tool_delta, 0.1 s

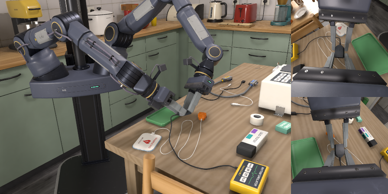R 102 404 835, 74 67 10, 41 -33 -85, 32. L 135 402 851, -47 72 -50, -40 33 85, 32. Camera 474, -2 38 92, 100 5 0

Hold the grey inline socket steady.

R500500500500500500468 L500500500500500500526
